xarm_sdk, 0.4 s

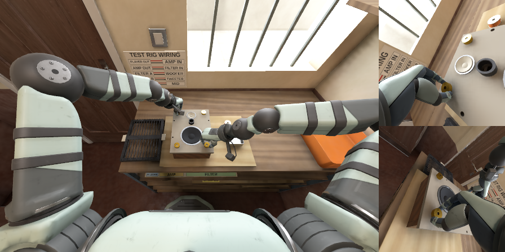R 381 -79 126, 0 0 -100, 46 89 0, 9, tips 14 24 104, 12 56 105, 5 37 54, -8 35 48. L 574 58 124, -1 1 -100, -92 39 1, 10, tips 13 -24 104, 13 -55 105, 5 -37 53, -9 -35 48. Base. Head 0 55. Camera 127 0 635, 57 0 -82, 0 -100 0
right.set_servo_cartesian([381.2, -78.9, 125.6, -180.0, 0.1, 152.5])
right.set_gripper_position(100)
right.move_thumb(13.9, 24.1, 104.3)
right.move_index(12.4, 55.7, 105.3)
right.move_middle(5.4, 36.7, 53.9)
right.move_ring(-8.3, 34.8, 48.4)
left.set_servo_cartesian([573.8, 58.1, 124.3, 179.2, 0.3, -113.2])
left.set_gripper_position(104)
left.move_thumb(12.6, -23.8, 104.0)
left.move_index(13.3, -55.5, 105.1)
left.move_middle(5.2, -37.2, 53.3)
left.move_ring(-8.6, -35.1, 48.0)
base.move(0.0, 0.0, 0.0)
head.move(0.1, 55.0)

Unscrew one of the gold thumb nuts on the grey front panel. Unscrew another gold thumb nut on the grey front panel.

right.set_servo_cartesian([380.4, -79.8, 125.6, -180.1, 0.3, 200.2])
right.set_gripper_position(0)
right.move_thumb(13.8, 36.9, 100.8)
right.move_index(14.5, 40.9, 100.7)
right.move_middle(5.4, 37.6, 53.1)
right.move_ring(-8.3, 35.6, 47.6)
left.set_servo_cartesian([574.0, 57.3, 124.5, 179.7, 0.8, -66.4])
left.set_gripper_position(0)
left.move_thumb(13.6, -36.5, 100.7)
left.move_index(14.8, -42.4, 101.1)
left.move_middle(5.2, -37.1, 53.3)
base.move(0.0, -0.1, 0.0)
